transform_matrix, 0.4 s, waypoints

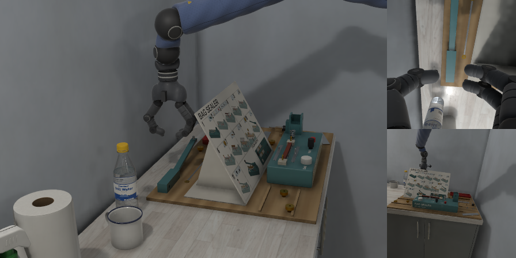R 971 0 166, -1 0 -100, -96 -28 1, 41, tips 0 -33 159, 15 31 160, -15 31 160. Base. Camera 119 1112 657, 54 -78 -32, -83 -56 -3
matrix: 0.279 -0.960 -0.008 0.971 -0.960 -0.279 -0.004 0.000 0.002 0.009 -1.000 0.166; gripper: 0.041; thumb: 0.000 -0.033 0.159; index: 0.015 0.031 0.160; middle: -0.015 0.031 0.160
base: 0.000 0.000 0.000

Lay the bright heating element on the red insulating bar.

matrix: 0.277 -0.961 -0.003 0.970 -0.961 -0.277 -0.003 0.000 0.002 0.004 -1.000 0.021; thumb: 0.000 -0.032 0.159
